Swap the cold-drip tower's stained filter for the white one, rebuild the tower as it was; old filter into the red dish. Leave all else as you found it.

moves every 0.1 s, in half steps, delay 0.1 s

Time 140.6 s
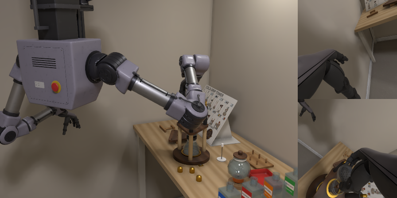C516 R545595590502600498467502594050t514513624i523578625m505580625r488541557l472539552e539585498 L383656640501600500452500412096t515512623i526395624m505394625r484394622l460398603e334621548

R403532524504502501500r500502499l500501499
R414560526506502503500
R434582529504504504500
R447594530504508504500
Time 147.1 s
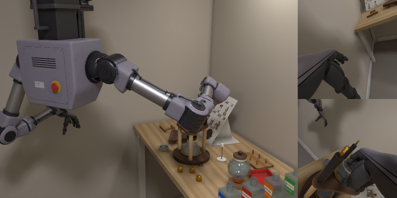C516 R558623584490598516448481583029t515526624i522569625m505569625r489540566l473538560e538582487 L383656640501600500452500412096t515512623i526395624m505394625r484394622l460398603e334621548

R503500497481500488500t500505499i500497500m500498500r500500499l500500499
R501496499483500489500t500501500i500499500l500500499
R501496499484500491500t500501500m500498499
R501492499t500504499i500498499m500497499r500500499
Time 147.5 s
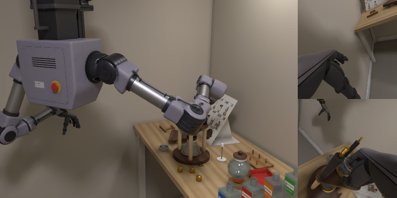C516 R558624582497600504447495585022t515530624i522566625m505566625r489540566l473538559e537587491 L383656640501600500452500412096t515512623i526395624m505394625r484394622l460398603e334621548

R500486500t500499500i500498500m500499500r500500501l500500501
R501482499r500500501
R501482499m500501501
R501482499
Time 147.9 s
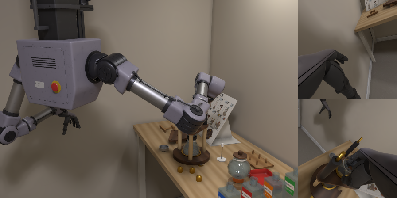C516 R559621582500600500447500585021t515529624i522566625m505565625r489540566l473537560e537587493 L383656640501600500452500412096t515512623i526395624m505394625r484394622l460398603e334621548

R501482499
R503484497
R501486496
R501484496
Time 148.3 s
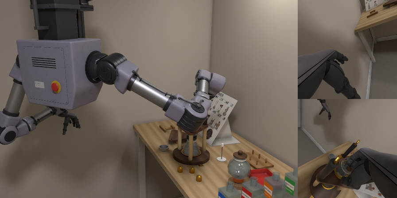C516 R559618582500600500447500585022t515528624i522565625m505566626r489540566l473538560e538585492 L383656640501600500452500412096t515512623i526395624m505394625r484394622l460398603e334621548

R501484499t500501500m500497499
R500488503t500502500m500498499
R497490506t500504500i500498500m500497499r500500499l500500499
R494492506t501508498i500496499m500496499r500500497l500500497
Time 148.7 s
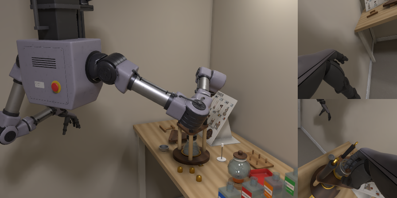C516 R559615581500600500447500585020t515529624i522565625m505564625r489540566l473538560e539583491 L383656640501600500452500412096t515512623i526395624m505394625r484394622l460398603e334621548

R494496506i500495499
R497500506t501508498i500495499m500496499r500500497l500500497
R499500504t499495502i500501501m500500501r500500502l500500502
R499500501t499493502m500498501
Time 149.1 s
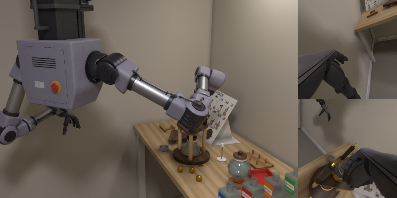C516 R558614583500600500447500585009t516536623i522561624m505560624r489540563l473538557e539584493 L383656640501600500452500412096t515512623i526395624m505394625r484394622l460398603e334621548

Rt500498500i500501500m500501500
R500500500t501507498i500495499m500496499r500500499l500500499
Rt501512497i499493498m500495498r500500497l500500497
R500498500
